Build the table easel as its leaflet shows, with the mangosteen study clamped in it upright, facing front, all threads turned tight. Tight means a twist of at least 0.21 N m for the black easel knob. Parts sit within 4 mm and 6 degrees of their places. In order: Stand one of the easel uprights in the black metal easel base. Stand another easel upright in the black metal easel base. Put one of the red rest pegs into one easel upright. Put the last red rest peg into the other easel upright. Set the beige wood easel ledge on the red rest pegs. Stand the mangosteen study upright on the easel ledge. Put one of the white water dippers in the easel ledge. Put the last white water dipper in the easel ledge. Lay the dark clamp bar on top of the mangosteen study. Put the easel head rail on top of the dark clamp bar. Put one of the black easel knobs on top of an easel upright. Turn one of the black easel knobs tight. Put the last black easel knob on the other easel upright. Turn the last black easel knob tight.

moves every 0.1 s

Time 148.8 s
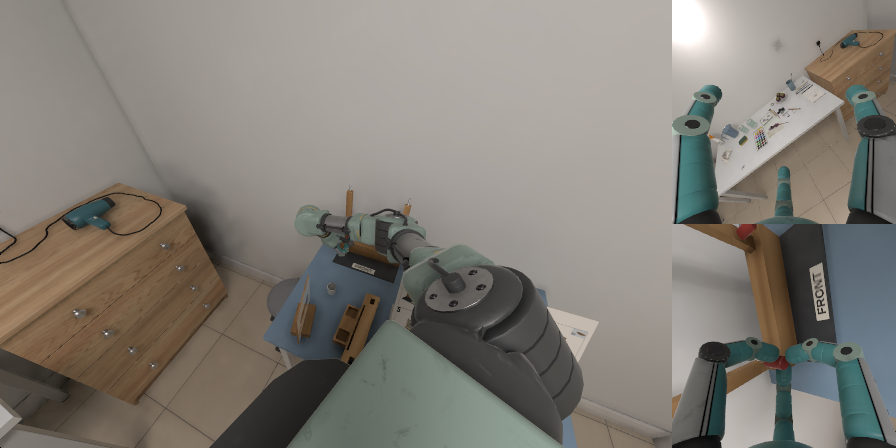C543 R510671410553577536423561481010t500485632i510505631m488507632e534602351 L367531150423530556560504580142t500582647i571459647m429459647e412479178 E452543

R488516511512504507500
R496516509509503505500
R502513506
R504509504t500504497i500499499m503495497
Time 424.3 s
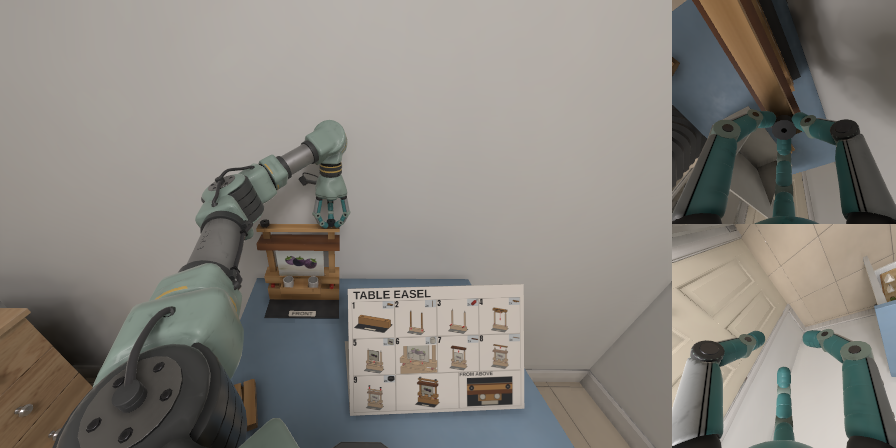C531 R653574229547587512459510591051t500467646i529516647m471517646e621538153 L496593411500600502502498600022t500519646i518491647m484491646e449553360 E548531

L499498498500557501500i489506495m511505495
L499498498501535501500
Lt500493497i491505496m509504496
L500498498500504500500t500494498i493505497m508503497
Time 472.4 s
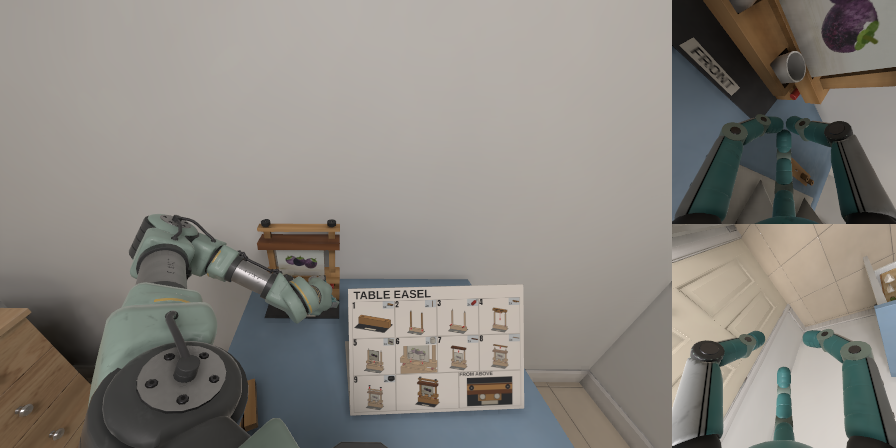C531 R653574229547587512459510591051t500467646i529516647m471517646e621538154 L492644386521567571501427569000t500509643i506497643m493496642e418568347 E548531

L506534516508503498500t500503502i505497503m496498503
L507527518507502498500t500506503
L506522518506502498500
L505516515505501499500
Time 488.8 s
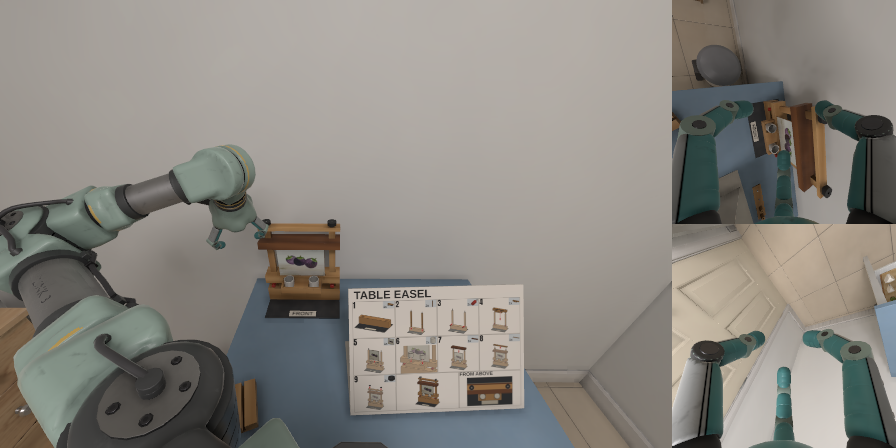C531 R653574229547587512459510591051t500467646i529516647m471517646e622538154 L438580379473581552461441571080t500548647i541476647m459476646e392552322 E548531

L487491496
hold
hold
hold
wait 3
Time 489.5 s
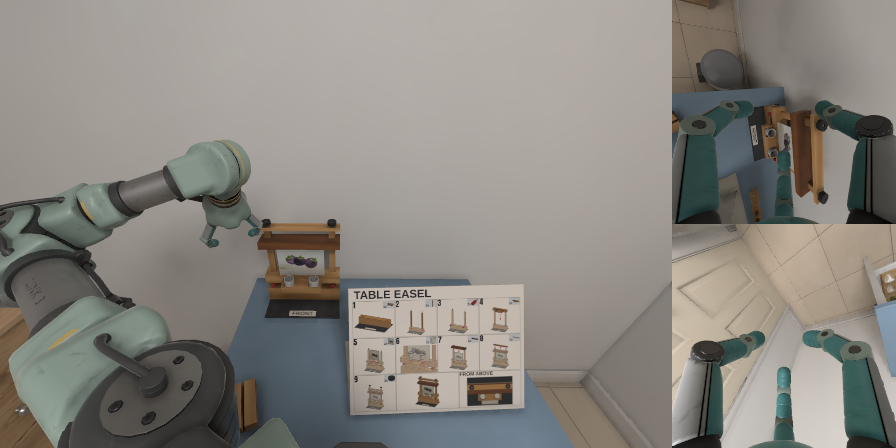C531 R653574229547587512459510591051t500467646i529516647m471517646e622538154 L436579378471581551460441570080t500548647i541476647m459476646e391551321 E548531

L499500499
hold
hold
hold
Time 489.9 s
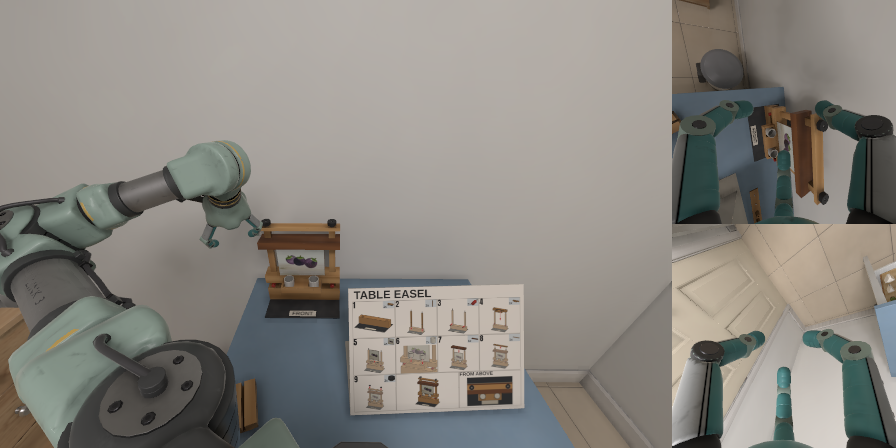C531 R653574229547587512459510591051t500467646i529516647m471517646e622538154 L436579378471581551460441570080t500548647i541476647m459476646e391551321 E548531

hold
hold
hold
hold
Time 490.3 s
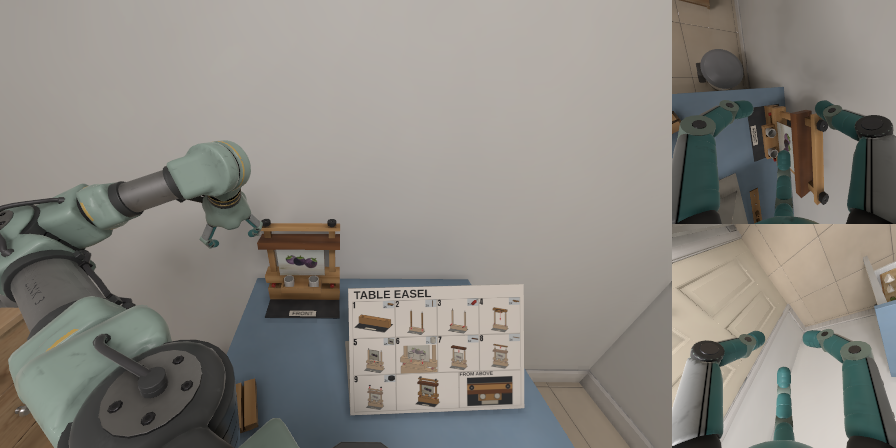C531 R653574229547587512459510591051t500467646i529516647m471517646e622538154 L436579378471581551460441570080t500548647i541476647m459476646e391551321 E548531

hold
hold
hold
hold
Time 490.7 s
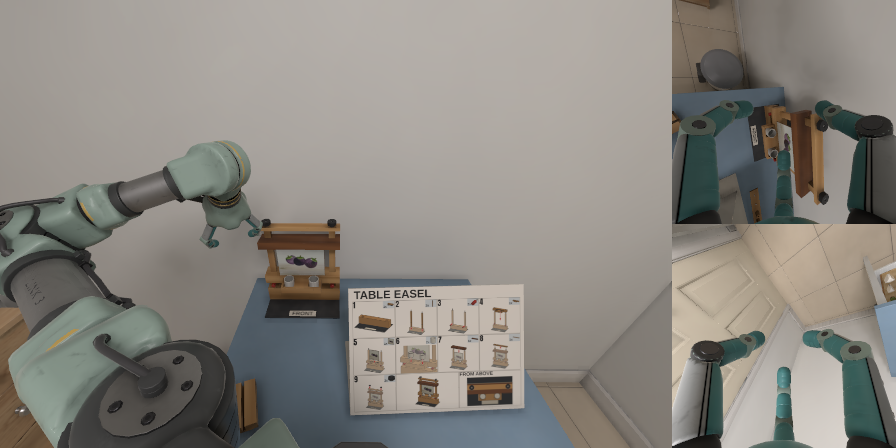C531 R653574229547587512459510591051t500467646i529516647m471517646e622538154 L436579378471581551460441570080t500548647i541476647m459476646e391551321 E548531

done
